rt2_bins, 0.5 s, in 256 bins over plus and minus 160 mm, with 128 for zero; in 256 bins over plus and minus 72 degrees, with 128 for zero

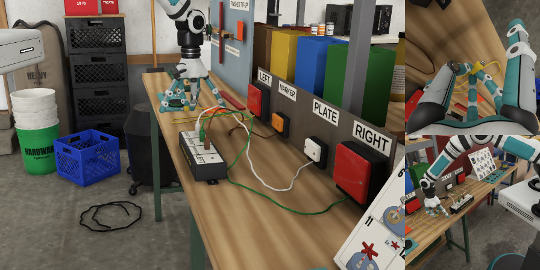R 481 482 76, 0 0 -100, -34 94 0, 10, tips 0 -13 147, 94 -31 144, 8 10 147, -7 10 146, -94 -31 143. Base. Camera 690 -724 413, -13 93 -34, 99 14 0

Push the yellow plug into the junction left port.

0 159 71 179 129 125 121 255 128 128 128 126 129 129 128 128 127 128 128 128 130 129 128 128 128 128
